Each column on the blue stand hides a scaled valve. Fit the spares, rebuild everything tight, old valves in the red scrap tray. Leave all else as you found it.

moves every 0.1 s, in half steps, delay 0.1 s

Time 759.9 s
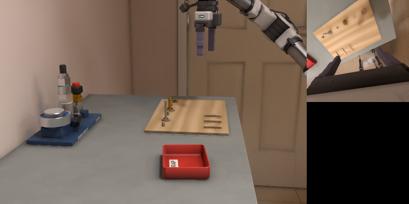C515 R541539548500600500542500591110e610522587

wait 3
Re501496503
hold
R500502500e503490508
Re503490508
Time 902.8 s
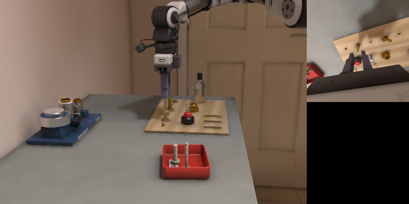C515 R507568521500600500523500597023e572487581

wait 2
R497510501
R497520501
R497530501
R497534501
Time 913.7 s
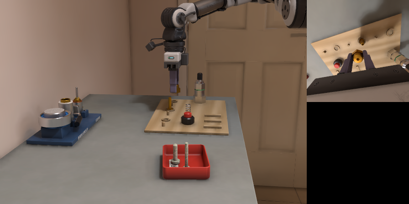C515 R512568542500600500522500597031e592487584

R382474483
R382478483
R381478485
R381480485499500502500
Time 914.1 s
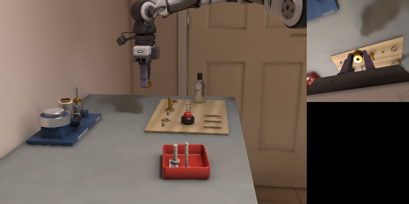C515 R489563538501600500522500597031e570487580

R381480485
R382480483
R382480483
R379480484
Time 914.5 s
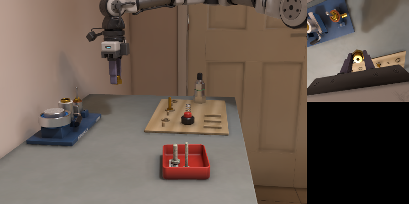C515 R465560535501600499522500597031e551489571

R383482485
R389486486
R414498489
R443506494
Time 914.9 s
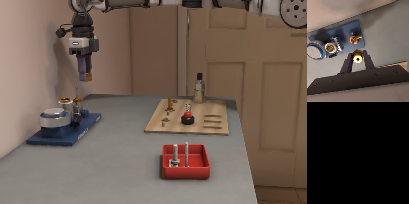C515 R443557531501600500522500597031e532491555

R473508500
R490502502
hold
hold
hold
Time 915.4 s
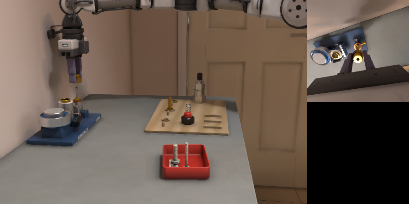C515 R437558531500600500522500597031e526493548

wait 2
R500518500
R500536500
R500552500
R498552499
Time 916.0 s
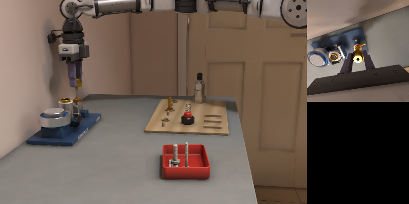C515 R438562531500600500522500597031e526495549

R500550500
R500538500
R499526502
R500514500499504502500
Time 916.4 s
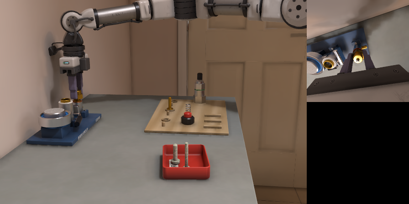C515 R437571530500600500522500597031e526500548

R499506502499520502500
R499504502500542500500
R499504502498572499500
R499502502498598499500
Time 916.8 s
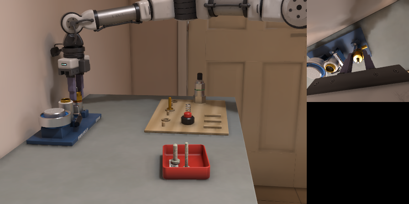C515 R437572530500600500540499592031e525501548

R501502503498614499500
R499502502497616501500
R500500500497616501500
R500500500497616501500
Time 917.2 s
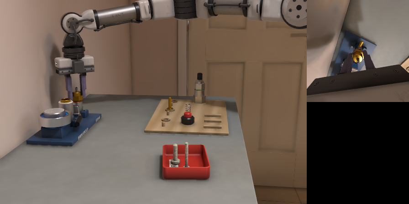C515 R437572531500600501592499540031e525500548

R500500500497616501500
R500498500497612501500
R500498500497590501500
R500498500497562501513
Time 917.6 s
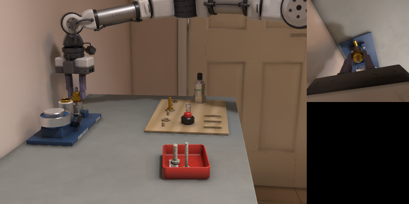C515 R438572531501600501593500464031e525498548

R500498500497532501500
hold
hold
hold
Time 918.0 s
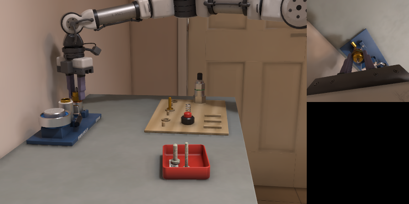C515 R438572531500600501584500446036e525498548

R500500500
R500502500500492500500
R500502500500454500500
R500500500500410500500
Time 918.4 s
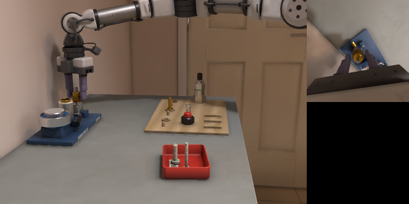C515 R438572531500600500586500450044e525498548

R500500500500384500500
R500500500502378501500
R500500500502378501500
R500500500500378500500
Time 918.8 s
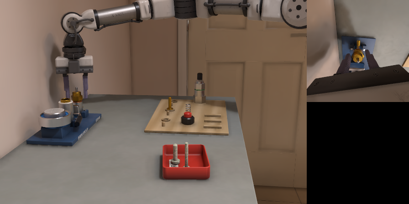C515 R438572531500600500597500525044e525499548

R500500500500378500500
R500500500500378500500
R500500500502378501500
R500500500502386501500
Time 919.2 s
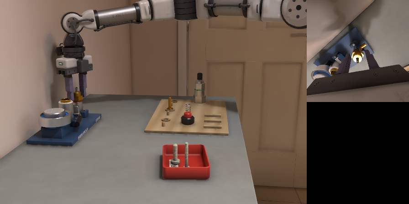C515 R438572531500600500547500588044e526501548

R500500500500424500500
R500500500500468500500
hold
R500500500500500500460
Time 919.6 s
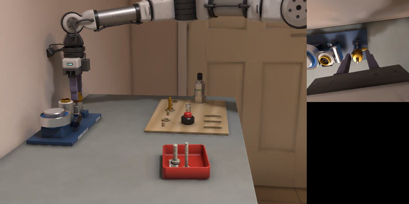C515 R438572531500600500504500600044e526501549

R500500500500500500460
R500500500500500500460
hold
hold
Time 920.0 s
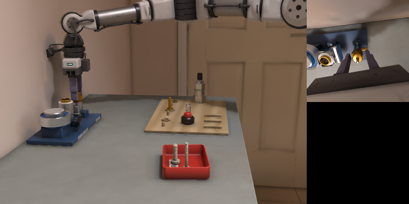C515 R438572531500600500504500600037e526501549

R499500502500500500469
R499500502500508500500
R499500502500544500500
R499500502500584500500
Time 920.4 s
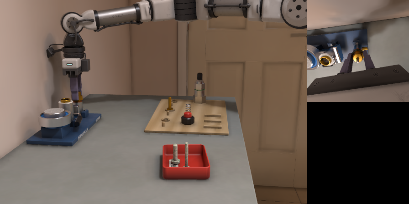C515 R438572530500600500506500600031e526501549

R499500502498608499500
R499500502498612499500
R499500502498614499500
R499500502498614499500
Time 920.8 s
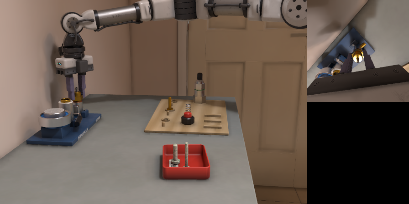C515 R438572530500600500571500571031e526501548

R499500502498614499500
R499500502498614499500
R499500502498614499500
R499500502497610501500
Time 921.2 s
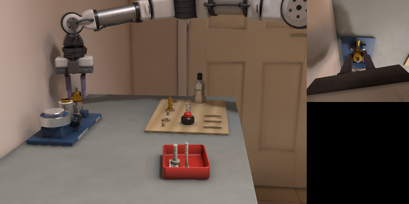C515 R438572530500600501600500501031e525500548

R499500502497590501500
R499500502497564501513
R499500502497534501500
hold
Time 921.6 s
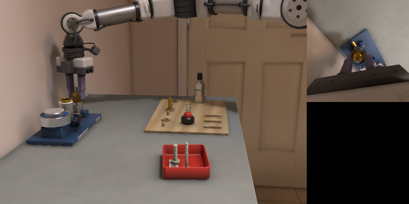C515 R438572530500600501587500451031e525499548

hold
hold
hold
R501500498500492500500
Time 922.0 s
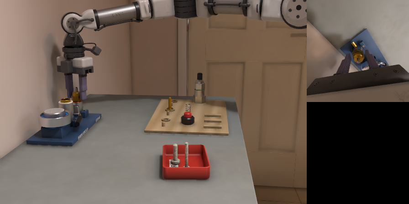C515 R437572531500600500584500446044e525499548

R501500498500454500500
R500500500502410501500
R500500500502384501500
R500500500502378501500
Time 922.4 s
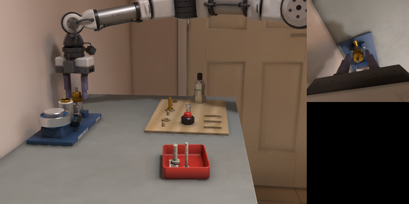C515 R437572531500600500596500473044e526499548

R500500500500378500500
R500500500500378500500
R500500500502378501500
R500500500502378501500
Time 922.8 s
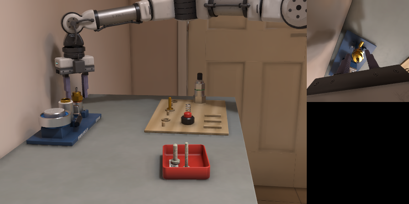C515 R438572531500600500579500562044e526500549

R500500500502378501500
R500500500500386500500
R500500500500424500500
R500500500500468500500
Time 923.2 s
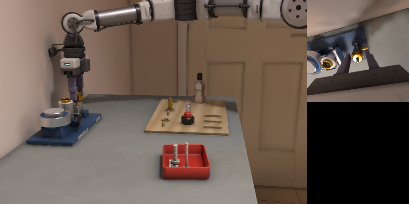C515 R438572531500600500511500599044e526501549

hold
R500500500500500500460
R500500500500500500460
R500500500500500500460
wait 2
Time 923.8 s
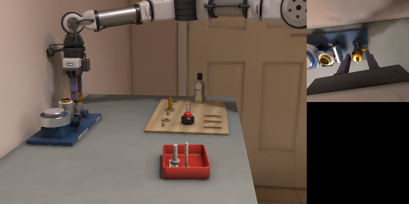C515 R438572531500600500504500600044e526502549

R500500500500500500467
R499500502500508500500
R499500502500544500500
R499502502500584500500
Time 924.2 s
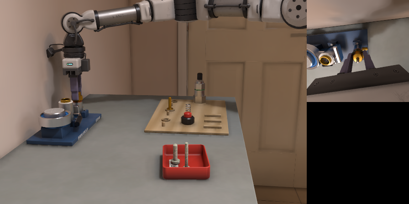C515 R438572530500600500506500600031e526502549

R499502502498608499500
R500502500498612499500
R500502500498612499500
R500502500498614499500
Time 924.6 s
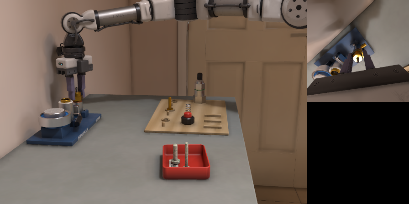C515 R438572530500600500564500577031e526501549

R500502500498614499500
R499502502496614498500
R499502502496612498500
R499502502498608499500
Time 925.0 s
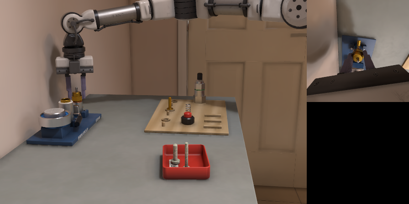C515 R438572531500600501600500510031e525500548

R500502500498588499500
R500502500498562499513
R500502500497532501500
hold
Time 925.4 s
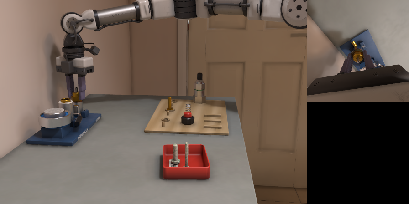C515 R438572531500600501587500451031e525499548

hold
R500500500
R500498500500500500500
hold
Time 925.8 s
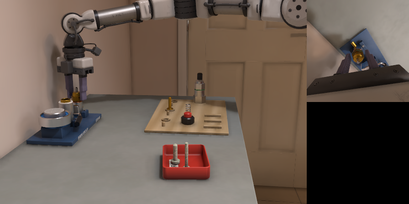C515 R438572531500600500584500446044e526499548

hold
hold
R500500500500454500500
R500500500500406500500
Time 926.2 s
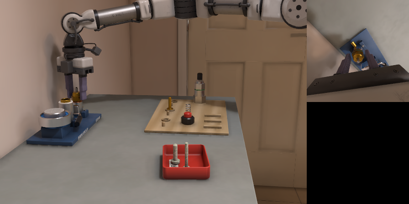C515 R438572531500600500584500446044e526499548

R500502500502380501500
R500500500502378501500
R500500500502378501500
R500498500500378500500
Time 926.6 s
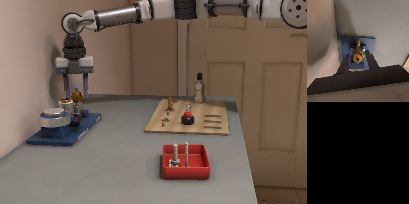C515 R438572531500600500599500514044e526500549

R500500500500378500500
R500500500500378500500
R500500500502378501500
R500500500502386501500
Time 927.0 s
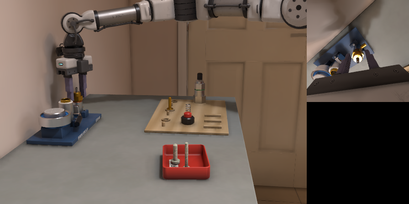C515 R438572531500600500556500583044e526501549

R500500500500424500500
R500502500500468500500
hold
R500500500500500500460
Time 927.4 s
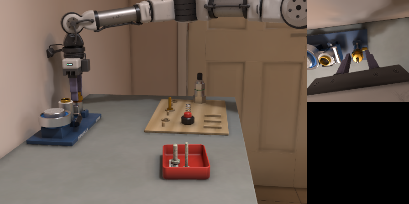C515 R438572531500600500504500600044e526502549

R500500500500500500460
R500500500500500500460
hold
R500500500500500500460
hold
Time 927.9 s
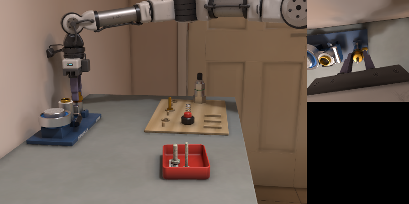C515 R438572530500600500504500600031e526502549

R499500502500508500500
R499500502500544500500
R499500502500584500500
R499500502498608499500
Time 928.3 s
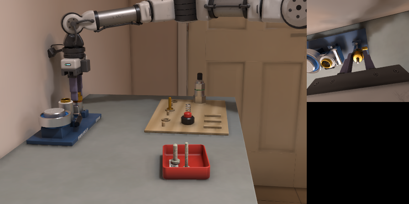C515 R438572530500600500522500597031e526502549

R499500502498612499500
R499500502498612499500
R500500500498614499500
R500500500498614499500
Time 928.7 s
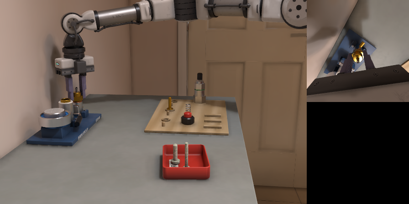C515 R438572530500600501583500555031e526501549

R500500500498614499500
R499500502498612499500e500486496
R499500502497608501500
R499500502497588501500
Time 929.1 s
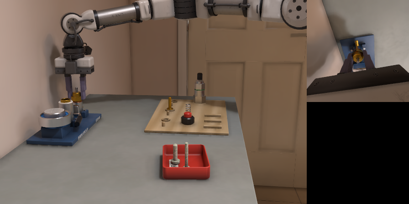C515 R438572530500600501600500491031e525499548

R499500502497562501513
R500500500497532501500
hold
hold
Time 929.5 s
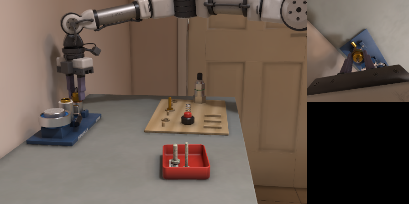C515 R438572531500600501584500446038e525498548

R500500500
hold
R500500500500492500500
R500500500500454500500
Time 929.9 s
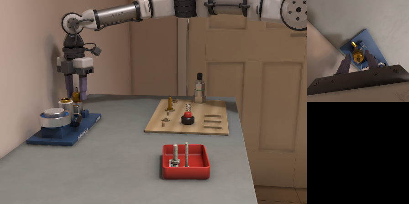C515 R438572531500600500585500447044e525498548

R500500500500412500500
R500500500500384500500
R500500500502378501500
R500500500502378501500
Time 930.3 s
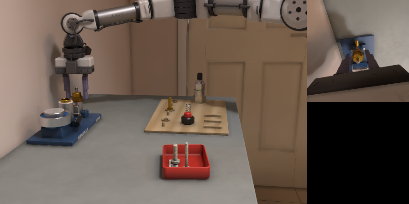C515 R437572531500600500600500504044e525499548

R500500500502378501500
R500500500500378500500
R500500500500378500500
R500500500500378500500
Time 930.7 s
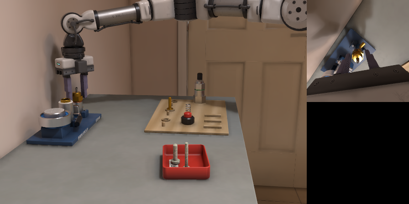C515 R438572531500600500564500577044e526501548

R500500500502386501500
R500500500502424501500
R500500500500468500500
hold
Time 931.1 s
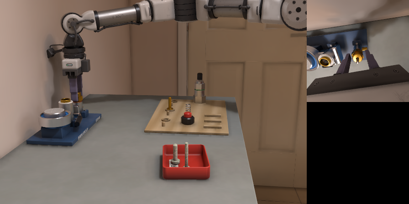C515 R438572531500600500507500600044e526502549

R500500500500500500460
R500500500500500500460
R500500500500500500460
R500500500500500500465
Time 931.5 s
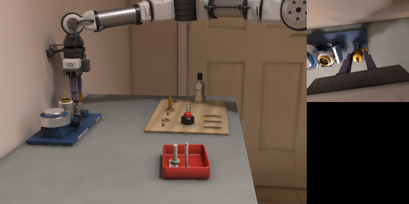C515 R438572530500600500504500600031e526502549

hold
hold
R499500502500508500500
R499500502500544500500
R499500502500584500500
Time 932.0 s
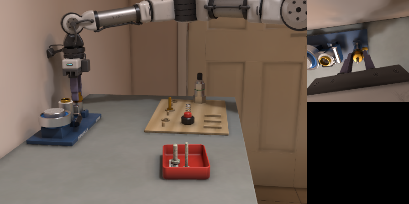C515 R438572530500600500508500600031e526502549

R499500502500608500500
R499500502498614499500
R499500502498614499500
R499500502498614499500
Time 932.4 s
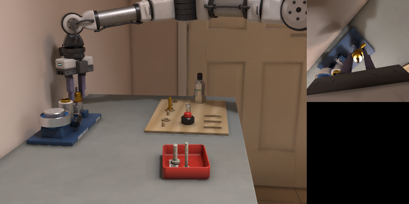C515 R438572530500600500571500570031e526501549

R499500502498614499500
R499500502498614499500
R499500502498614499500
R499500502498610499500
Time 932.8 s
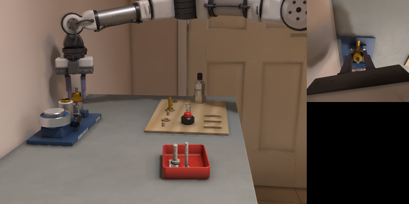C515 R438572530500600501600500501031e525500548

R499500502498590499500
R499500502497562501513
R499500502497532501500
R499500502498514499500
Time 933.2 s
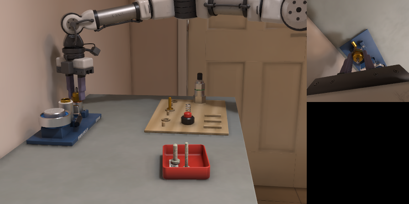C515 R438572530500600501586500449031e525499548

hold
hold
R501500498
R501500498499492502500
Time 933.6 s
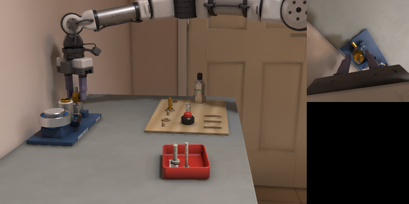C515 R437572531500600500584500446044e525499548

R500500500499452502500
R500500500500410500500
R500500500500384500500
R501500498502380501500
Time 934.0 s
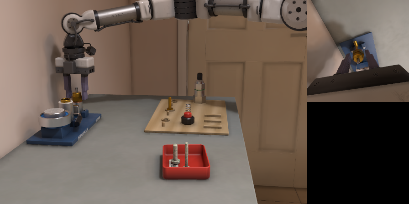C515 R437572531500600500599500483044e526500548

R502500501502378501500
R500500500502378501500
R500500500500378500500
R500500500500378500500
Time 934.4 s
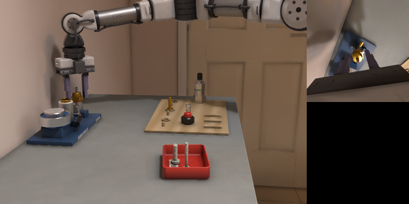C515 R438572531500600500579500562044e526501549

R500500500502378501500
R500500500502386501500
R500500500500424500500
R500500500500468500500
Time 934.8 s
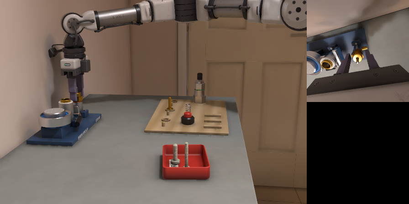C515 R438572531500600500511500599044e526502549

R500500500500494500500
R500500500500500500460
R500500500500500500460
R500500500500500500460
